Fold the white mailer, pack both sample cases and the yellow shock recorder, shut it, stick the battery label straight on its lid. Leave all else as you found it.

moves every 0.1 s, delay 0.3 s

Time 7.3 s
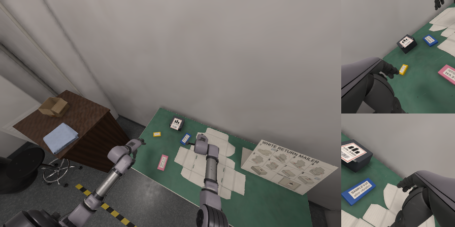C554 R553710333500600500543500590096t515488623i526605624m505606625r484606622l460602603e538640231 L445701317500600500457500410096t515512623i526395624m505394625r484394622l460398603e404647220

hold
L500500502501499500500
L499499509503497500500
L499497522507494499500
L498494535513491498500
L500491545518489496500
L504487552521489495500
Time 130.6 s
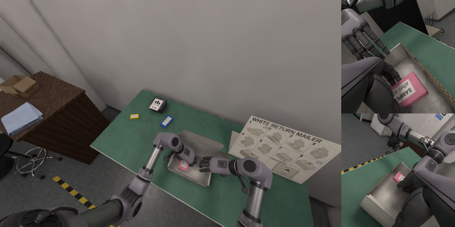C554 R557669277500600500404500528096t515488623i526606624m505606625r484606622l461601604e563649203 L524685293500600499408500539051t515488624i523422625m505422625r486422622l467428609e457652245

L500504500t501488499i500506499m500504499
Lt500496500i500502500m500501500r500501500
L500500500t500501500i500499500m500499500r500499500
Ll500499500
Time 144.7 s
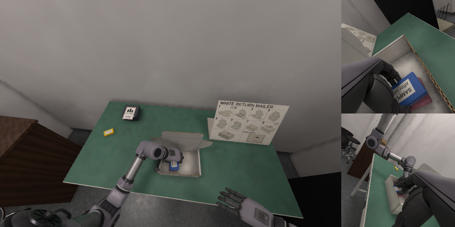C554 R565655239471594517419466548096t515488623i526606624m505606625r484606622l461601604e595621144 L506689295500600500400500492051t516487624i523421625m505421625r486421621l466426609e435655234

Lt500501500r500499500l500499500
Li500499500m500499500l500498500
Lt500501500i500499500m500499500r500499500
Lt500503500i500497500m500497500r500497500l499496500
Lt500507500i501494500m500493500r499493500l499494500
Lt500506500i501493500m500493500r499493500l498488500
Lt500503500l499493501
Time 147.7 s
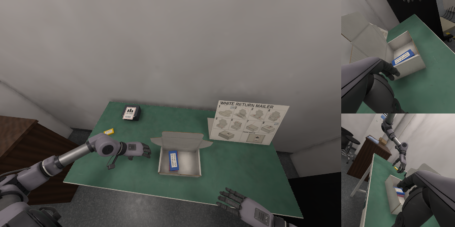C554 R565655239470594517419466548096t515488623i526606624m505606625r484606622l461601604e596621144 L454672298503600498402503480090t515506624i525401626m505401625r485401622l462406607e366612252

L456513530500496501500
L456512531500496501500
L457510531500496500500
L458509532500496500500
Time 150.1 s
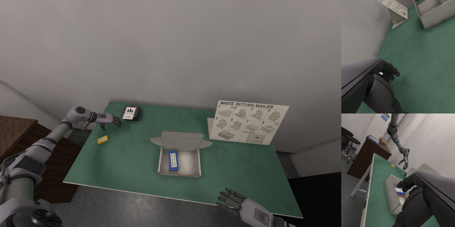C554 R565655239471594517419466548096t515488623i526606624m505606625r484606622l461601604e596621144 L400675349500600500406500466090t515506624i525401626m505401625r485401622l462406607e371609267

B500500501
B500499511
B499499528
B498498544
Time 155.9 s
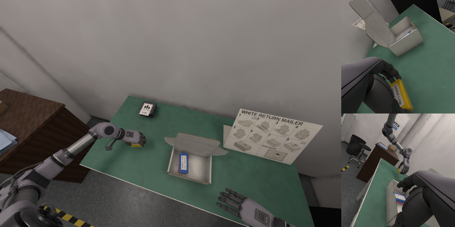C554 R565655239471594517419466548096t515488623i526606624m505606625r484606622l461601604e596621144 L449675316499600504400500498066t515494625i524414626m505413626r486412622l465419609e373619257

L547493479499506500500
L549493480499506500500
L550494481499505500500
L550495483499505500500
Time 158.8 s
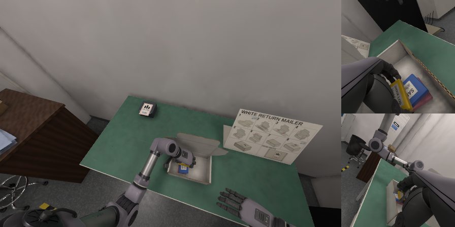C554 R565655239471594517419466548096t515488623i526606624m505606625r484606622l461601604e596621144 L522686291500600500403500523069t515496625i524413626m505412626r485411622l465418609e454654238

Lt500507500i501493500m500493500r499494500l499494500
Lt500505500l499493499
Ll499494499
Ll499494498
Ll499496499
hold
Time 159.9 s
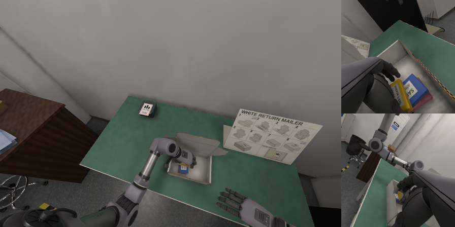C554 R565655239471594517419466548096t515488623i526606624m505606625r484606622l461601604e596621144 L522686291500600500403500523082t515502624i525405626m505405626r485405622l462406607e454654238

R497486526504506508500t500501501m500497500 L490461496497494491500
R496481533505508511500 L488464495496492487500i500499500r500498500
R495478537506509512500i500501500 L487463497496491485500
R495478536506509511500 L489461498496491485500
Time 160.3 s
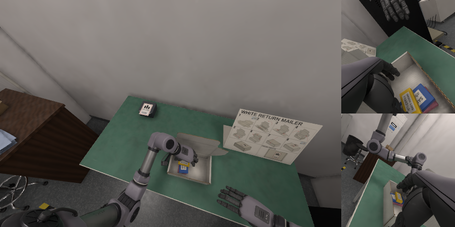C554 R565653242468593520422462550096t515492624i526602626m505605625r484603622l461598605e594624146 L521668290503600499402503520093t515507624i525399626m505400626r484400622l461402605e455653241

R496478536506509511500 L491458499496492484500
R495479534505509510500 L492459502496493484500
R495480533504509510500 L493461505496493483500
R494481533504508510500 L495463509496493483500
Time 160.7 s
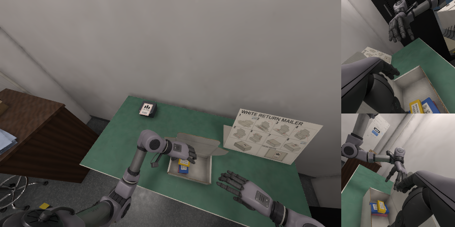C554 R563644258456584531436447555095t515491624i526602626m505602625r484602622l461598605e588635157 L517651289524597496403524508095t515508624i526398626m505398626r484398622l461401605e443654244

R494482533505508509500 L498468514496493483500
R494484533505508509500 L501472519496493483500
R494487532504508509500 L503480523497493483500
R494489532504507509500 L505487528497493483500
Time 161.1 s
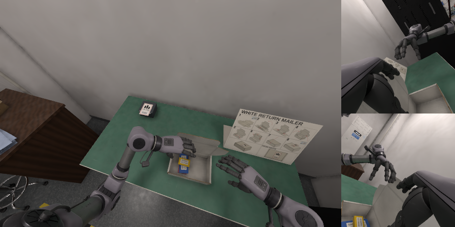C554 R560635272449575542452434558096t515491624i526602626m505602625r484602622l461598605e581643169 L515634290546589495411546496095t515508624i526398626m505397626r484398622l461401605e430653250

R493490534504507509500 L508495534496493483500
R493493532503506508500 L510501536496494484500
R496496520502504505500 L507503524498496490500
hold
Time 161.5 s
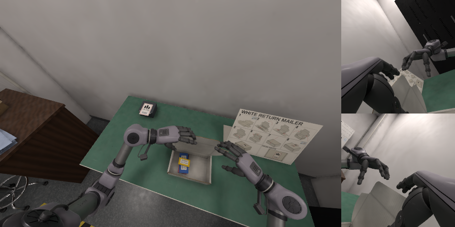C554 R557628287445565553468425558096t515491624i526602626m505602625r484602622l461598605e572649182 L517624300567574496426566486095t515508624i526398626m505397626r484398622l461401605e425651253

hold
hold
hold
hold
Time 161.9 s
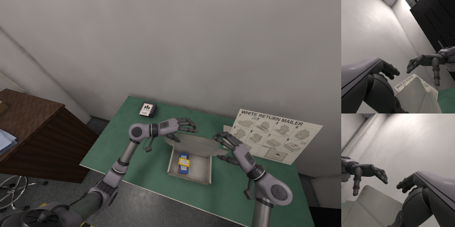C554 R555626296443558558477421557096t515491624i526602626m505602625r484602622l461598605e565651190 L520624310577563497438575479095t515508624i526398626m505397626r484398622l461401605e428652253

hold
hold
hold
B500496505
B499486519
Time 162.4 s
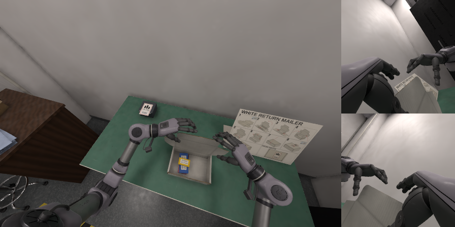C554 R555626296443559558477421557096t515491624i526602626m505602625r484602622l461598605e565651189 L520624309577563497438575479095t515508624i526398626m505397626r484398622l461401605e428652253

B498474537
L502501499500500499500 B498465550
B498464550
R501499500 B498471541
B499484522
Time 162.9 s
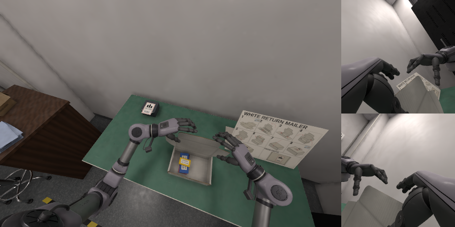C554 R555626296443558558477421557096t515491624i526602626m505602625r484602622l461598605e565651189 L519624310577563497437575479095t515508624i526398626m505397626r484398622l461401605e428652252

hold
hold
hold
hold
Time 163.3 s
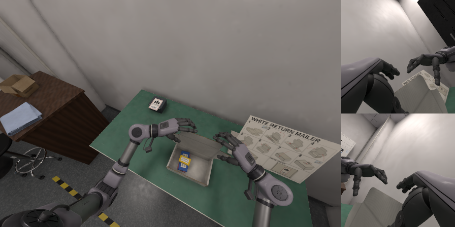C554 R556626296443559558477421558096t515491624i526602626m505602625r484602622l461598605e565651189 L520624309578563497438576479095t515508624i526398626m505397626r484398622l461401605e428652252

hold
hold
L497505504499498497500
L495508507498497495500
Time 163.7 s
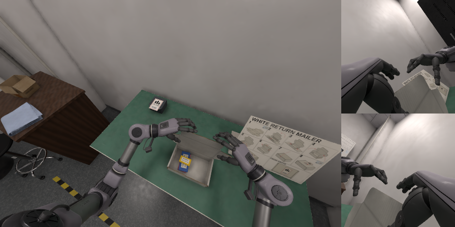C554 R556626296443559558477421557096t515491624i526602626m505602625r484602622l461598605e565651189 L520624310578563498438576479095t515508624i526398626m505397626r484398622l461401605e428652252

L495507505499498496500
hold
hold
hold
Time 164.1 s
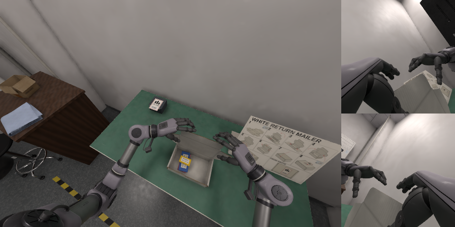C554 R556626296443559558477421557096t515491624i526602626m505602625r484602622l461598605e565651189 L519626311580560498441578477095t515508624i526398626m505397626r484398622l461401605e427652250

hold
hold
R499513508 L507512506
R499525516 L512524511
R500528518 L513527512
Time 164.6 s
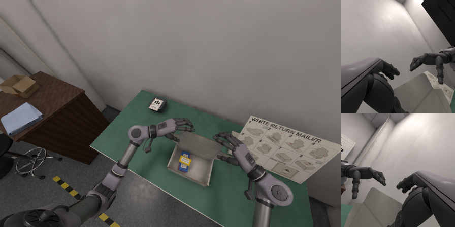C554 R556626296443559558477421557096t515491624i526602626m505602625r484602622l461598605e565651189 L518626312581559499443579477095t515508624i526398626m505397626r484398622l461401605e427652250

R500522513t500503500m500498500r500499500l500499501 L509522509501500500500t500498500i500501500m500501500r500502500l500502501
R500513506505501498500t500504500i500496500m500496500r500496500 L504513504505500498500t500497500i500504500m500504500r500504500
R500505500510501495500t500506501i500498500m500499500 L500505500510500495500t500494502i500502501m500501500
R500502497513500494500t500512502i500495501m500498500r500496500l500499501 L498502498513500494500t500487502i500505501m500503500r500504500l500502501
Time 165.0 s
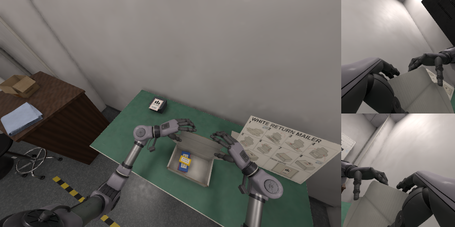C554 R555634301443558558477421557096t515491624i526602626m505602625r484602622l461598605e561652193 L522634315581559499443579477095t515508624i526398626m505397626r484398622l461401605e432653249

R500501497514500494500t500511502i500496501 L498501497513499495500t500487502i500505501
R498501494514500494500t500507501i500497501 L496502494514499495500t500482502i499512502m500504500
R495501489514500494500t500509501i500496501m500498500 L495503490515500494500t500482501i499509501
R494502486515500493500t500509501i500495501m500498500 L494505487516500493500t499483500i500508500m500504500r500501500l500501500
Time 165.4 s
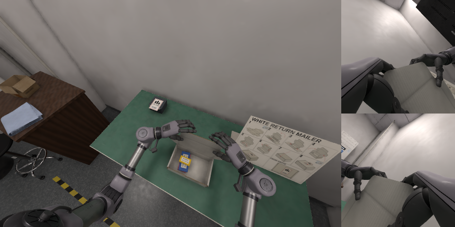C554 R555637302446554565473416547087t515498625i525599626m505600625r485598622l461597606e558652193 L523637316584553506448584487090t515503625i526397625m505400626r485402622l461403606e435654246

R494502486516500493500t500510501i500495501m500497500 L494505487517500492500i500506500r500502500l500501501
R495502489514500494500t500509500i500495501m500495500r500499500 L494505489515501493500t498492499i500504499m500503500r500503500l500502501
R497502493509500497500t500508498i500494500l500501500 L496504493510501496500t498495499i500503499m500503500r500504500l501503501
R499501497504499499500t500506498i500495500m500496500 Lt498497499i500503498r500504500l501503501
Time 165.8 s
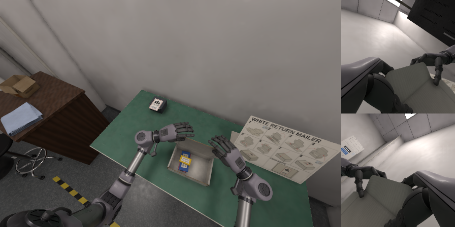C554 R554637299451544575465411529072t515509627i525595627m505598625r485597622l462594607e554654189 L521637313588544516454589504067t518488627i524409628m505404626r485403622l462405607e435655241

R500500500t500480498i501510498m500502500 Lt498502499m500503500r500505500l501504501
Rt500488499i500500498m500493500r501490500l502492502 L501499500501500499500t497498498i500507498m500510499r501507500l501506501
Rt499485499i500501498m500497500r501493500l501495502 Lt497500498i500505498m500508499r501509500l502508501
Rt500493499i500498498m500501500r500499500l500499500 Lt497502499i500503499r501510500l502509501
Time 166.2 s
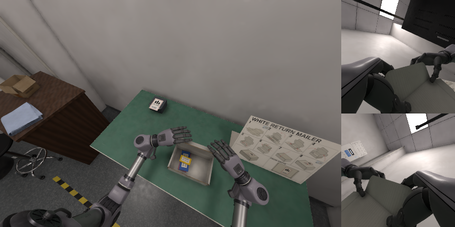C554 R553638295453535581460410516055t515520626i524588627m505593625r485597622l462594607e551654187 L520638310591536522460590517056t518481626i524414627m505407626r485407622l463409608e435655237

Rt500492499i501506499m500507500r499506500l499503499 L500500500500500500500r501508500l501507500
Rl499505498 Lt497503500i500499500
R500500499501500499500 L499500499502500499500t497504500i500499500m500500501
R499501498503500498500 L498501498504500498500
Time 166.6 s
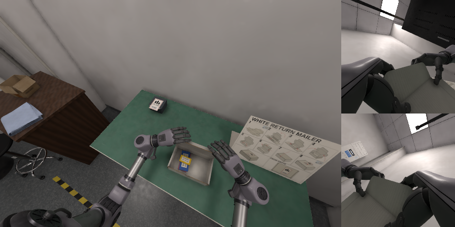C554 R553638295453535581460410516072t515503625i524591625m505590625r485590622l463590609e552654187 L520638310591536522460590517050t518483624i524419625m505416625r486417622l464417609e435655236

R498502495506501497500 L498502496507500498500
R497503493509500497500t500501500i500498500m500499500r500499500l500499501 L497503494509500497500t497504500r500499500l500499500
R497503493511500496500 L496504493511501495500t497508500i500496500m500497500r500495500l499495500
R498504494512500495500t500502500i500497500m500498500r500498500 L497505495513501494500t497505500i500499500m500501500r500496500l499497500
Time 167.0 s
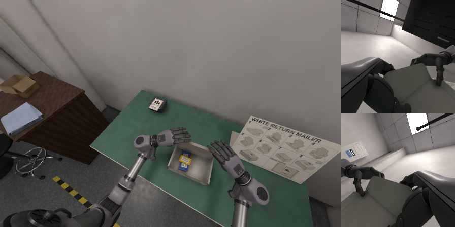C554 R553638295453534581459410514082t515498624i525596625m505596625r485595622l462595607e551654187 L519638309591534523462590519053t518484624i524417625m505416625r486422622l465421609e435655236

R498504495512500494500m500498500r500498500l500498501 L497505496514500494500t497509500i500497500m500497500r499492500l498493500
R498505495512500495500t500504500i500497500m500498500r500498500l500498501 L497505496514500495500t496506500i500501500m500501500r500496500l499497500
R498505495513500495500i500497501m500499500r500496500l501497501 L497506496514500495500t496511500i500498500m500496500r499494500l499497501
R499505496513500495500t500510501i500494501m500498500r501494500l501495501 L497506497514500494500t495508500i500501500m500500499r500499500
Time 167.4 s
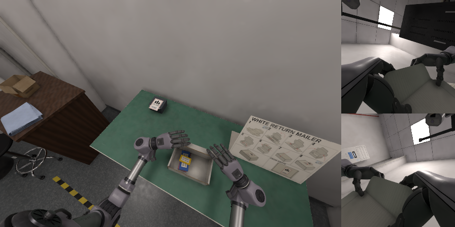C554 R552639292456524586453412501080t515499624i525594625m505595625r485594622l462592608e549654185 L518639307593525526467589532057t518486624i524414625m505414626r486418622l465418609e435655234

R500505496513500494500t500516501i499491501m500497500 L498506497514500494500t495511500i500499500m500497500r500498500
R500506497512500494500t500522499i499488500m500495500 L498506498513500495500t494507500i500502500m500501500r500501500
R500506498511500495500 L499506500512500495500t495507499
R501506500510499496500t500511498i499489499m500492499r500497500l500498500 L499505502511501495500t498499500i500501500m500503500r500502500
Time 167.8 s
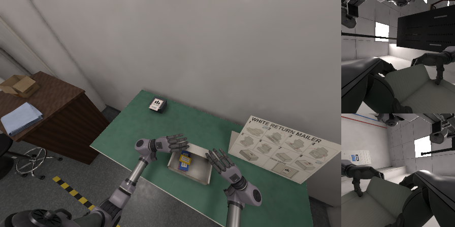C554 R551640290457511590447417485073t516504624i525591625m505593625r485590622l463589609e548655186 L517640305594512531474583549063t518491624i524412625m505413625r486412622l464413610e436655233

R502506501510499495500t499487501i500501500m500495500r500497500 L500505502511501495500t500497500m500503500r500503500l500502499
R503505501510500495500t499488501i500498500m500494500r501494500l501495500 L500505503511500496500t501495500m500505500r500505500l500502499
R503506501510500495500 L500505502511500496500r500505500l500501499
R502506501507500497500i500499500m500500501r500499500l500499500 L500505502508500497500t500496500m500503500l500498498
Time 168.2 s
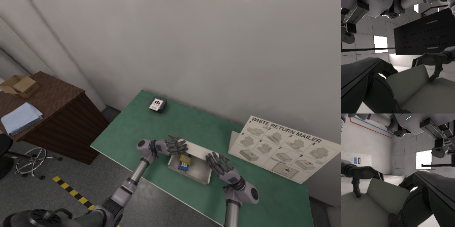C554 R551642289457499590441425471045t516525623i524582625m505587625r486587622l464586609e548654189 L516642304595499531480576562067t514496624i524413625m505414625r486413622l464414610e438655235

R502507502500500500500t500503500i500498500m500501500r500498500l500498500 L500506503500500500500t500499500i500501500m500501500r500502500l499497498
R501508501493500503500t500508499i500496500m500499500r500497500l501497500 L500508502493500503500t500492499i500506500m500502499r500503500l500502498
R501509501489499504500 L500509501489500505500t501483498i499511500m500505499r500503500l501504499
R501510502488499504500t501509499i499493500 L501509501489500505500t501485498i499510500r500503500
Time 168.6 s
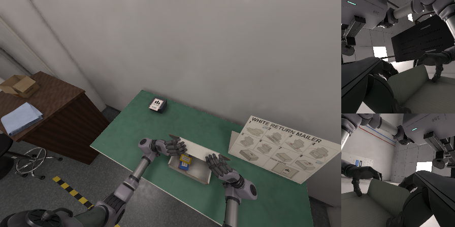C554 R552644290457489590436433462052t515515624i524584625m505582625r486582622l465581609e550654192 L516644305595489531484567573060t515491624i524413625m505418625r486419622l465418611e439655239

R503512504488500505500t500493501i499495500m500498500l500501500 L502511504489500505500t501487499i499510500m500504500
R503510504491500504500i499495500m500498500 L501510504492500504500t499509502i500504500m500498501r500499500l500499500
Ri499494500r500501500 L500505502496500502500t499511502i500504500
Lt499511501
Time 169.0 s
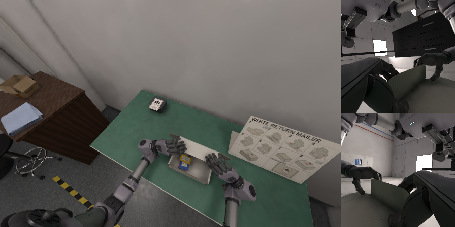C554 R553648291457499590440426470044t515523623i524583625m505581625r486579622l465579609e550654191 L516648306595498531480575564042t516477623i524417625m505423625r486422622l465421609e438655237

Ri499494500
Ri499494499 Li500505500
R500501500i499493499 L500501500i500505499
R501502501499500500500 L500502501499500501500
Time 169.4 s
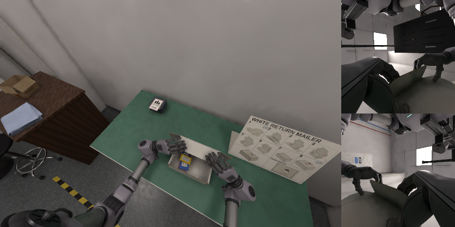C554 R553650292457504590443421476051t515515625i524581626m505579625r486579622l465580609e550654191 L517650307595504531478579558049t515484625i524419626m505421626r486421622l465420609e438655237

R501504502496500501500t500501500i500498500r500497500l501497500 L500503503496500502500t500499500i500502500m500501500r500503500l501503500
R502505502492500503500t500506499i500497500m500498500r501494500l501495500 L501505504492500503500t500494500i500503500m500502500r501506500l501506500
R502505502490500504500t501514498i499493499m500496499l501495500 L501505504490500504500t501487498i500506499m500504499
R502505503489500505500t501520496i499489499m500494499 L501505503489500505500t501481497i499510499m500505499
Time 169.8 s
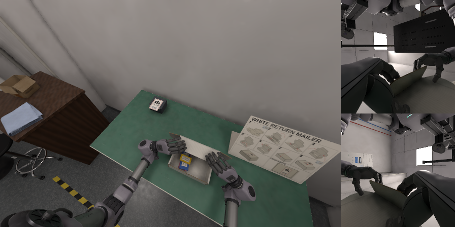C554 R553651292457505590443421477050t515514625i523579625m505579625r486580622l465580609e550654191 L517651307595505531477579557049t515485624i523421625m505421626r486421622l465420609e438655237

R502505503490500505500t501510498i499492499m500497499 L501505503490500505500t501492498i500506499m500502499r500501500
R502505502492500503500t499491501i500499500m500499500r500501500l500502500 L500505502493500503500t499509501i500500501m500501500r500498500l499497500
R501504501495501501500i500503501 L500503501496500502500t499513502i500497501r500498500
Rt499489502m500499501 Lm500500501
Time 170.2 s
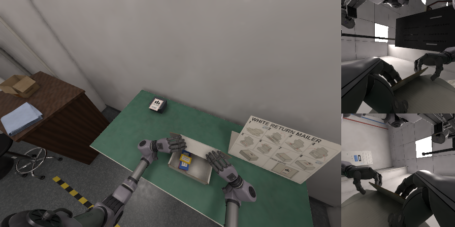C554 R554653293456514589448416487035t516527623i523576625m505577625r487575622l466575609e550654190 L517653309594514530473584546035t516473623i523424625m505424625r487426622l466426609e438655237

R504495496r500498499 L493495500
R513483486m500497500 L480483500r500500499
R521477478497498499500 L470476500499502503500
R525480477492494497500i500498499 L466480503497506508500r500501500
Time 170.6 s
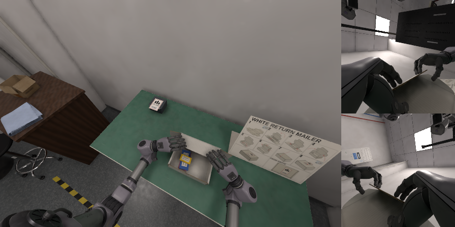C554 R555654293456519588450414494043t515519624i523576626m505578625r486578622l466576609e550654189 L517654309594519528470587540042t515481624i523425626m505424625r487423622l466423609e437655237

R527486482489491494500m500501500 L468486508496509512500
R528490486487489493500m500501500 L470490511496510514500
R526493490487489493500 L475493512496510514500
R525494492487490493500 L478495512496510514500
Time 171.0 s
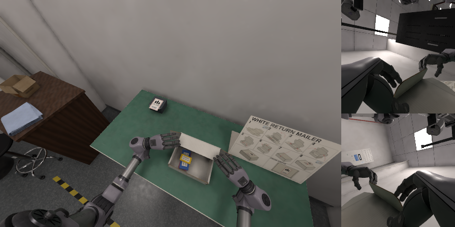C554 R562647286454525585448414497043t515518624i523577626m505575625r487576621l466576609e559653182 L506647310594525524467586539043t515482624i523424626m505424626r487423621l466423609e425654238

R524494494487490493500 L480494514496510514500
R523494496487490493500i500501500 L482494514496510514500
R518495497489492495500 L485495511497508512500
R509498499494496498500 L493498505498504506500
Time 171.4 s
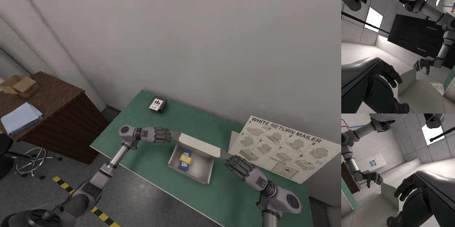C554 R573644280445546570440420504043t515518624i523575625m505576625r487576621l466576609e576647182 L495644314589546509455580540043t515482624i523424626m505424626r487424622l466423609e411648251

L497500501
hold
L500500500
hold
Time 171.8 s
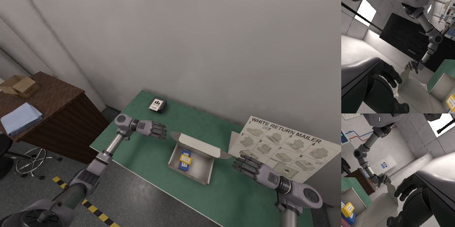C554 R580643278442559556433426509043t515518624i523576625m505576625r487576621l466576609e584642188 L488643318581559497447574542043t515482624i523424626m505424626r487424622l466423609e408644262

hold
hold
L501500499
hold
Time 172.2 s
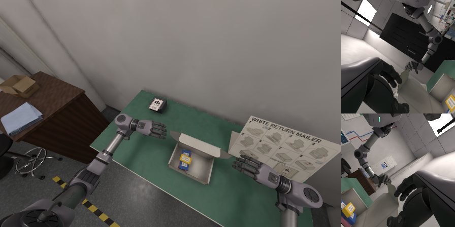C554 R580643278442559556433426509043t515518624i523576625m505576625r487576621l466576609e584642188 L488643318581559497447574542043t515482624i523424626m505424626r487424622l466423609e408644262

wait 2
Lt500501500i500499500
Lt500506501i501493501m500507497r500504498l500501500
Lt500517502i501483502m500526479r502522488l503514498
Lt500523500i502476499m500529463r502534469l507534483
Lt501523498i502482498m500522457r502530454l507537465
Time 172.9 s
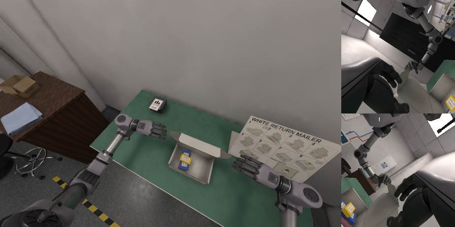C554 R580643278442559556433426509043t515518624i523576625m505576625r487576621l466576609e584642188 L489643317581559497448574542043t515482624i523424626m505424626r487424622l466423609e408644262

Lt500515497i501488497m500508473r501515461l504523457
Lt500508498m500501487r500503476
Lm500501494r500501492l500499486
Lr500499495l500500494
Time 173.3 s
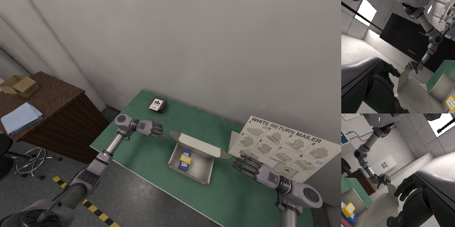C554 R580643278442559556433426509043t515518624i523576625m505576625r487576621l466576609e584642188 L489643317581559497448574542062t515504625i525401626m505454590r489458591l472456593e408644262

hold
Rt500499500i500501500m500499500 Lm500500499
Rt500494501i501507502m500492497r500496499l500499500
Rt500483501i501516502m500478482r501482489l503487497
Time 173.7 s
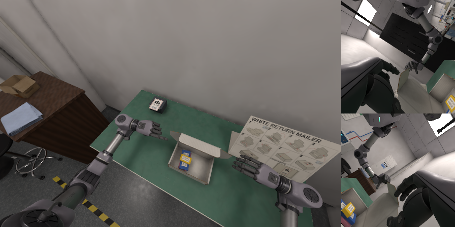C554 R580643278442559556433426509043t515518624i523576625m505576625r487576621l466576609e584642188 L489643317581559497448574542071t515512623i526396625m505456575r489461568l473462562e408644262

Rt500478500i502524500m500470462r502465467l506468484
Rt501478498m500478457r502469456l507462462
Rt500484498i501513498m500490472r501484459l504476455
Rm500499487r500496479l501493468
